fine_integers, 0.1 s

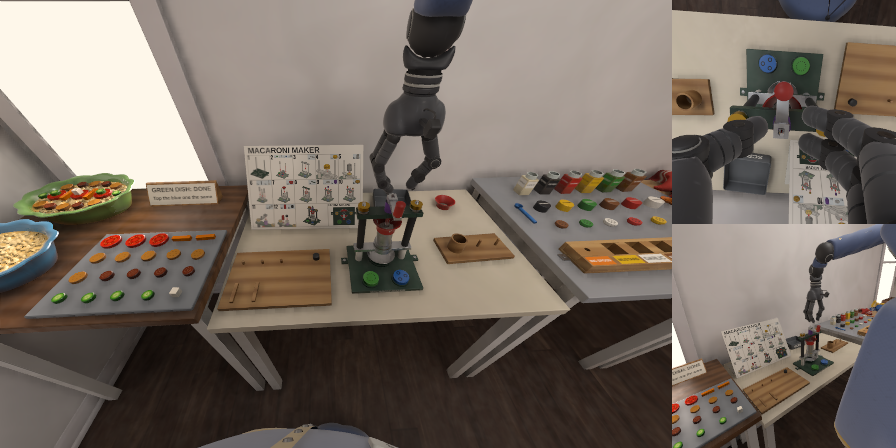R 593 -73 320, 0 1 -100, -19 98 1, 32, tips 0 -28 176, 15 27 178, -15 26 178. Head 8 42. Camera 138 8 587, 74 10 -67, 14 -99 0
59270,-7333,31965,-3030,31257,84,3187,0,-2770,17644,1517,2702,17767,-1517,2631,17797,1386,7300

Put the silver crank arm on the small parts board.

59146,-7385,30788,-2903,30666,136,3199,0,-2763,17648,1517,2712,17762,-1517,2622,17803,1377,7300
